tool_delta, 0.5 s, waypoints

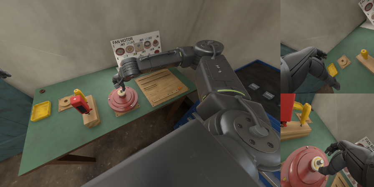R -115 411 354, 0 100 0, -74 0 68, 45, tips 13 11 105, 20 68 105, 5 68 105, -8 34 55, -18 33 50. L -444 221 202, 0 100 0, 46 0 -89, 81, tips 13 10 103, 18 -89 104, 3 -90 105, -11 -90 102, -24 -88 86. Base. Camera 569, 0 80 60, 100 0 0

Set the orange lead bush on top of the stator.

R444466491500499495486t500508500i500493500m500493500r500500500l500500499 L500500500 B500500500
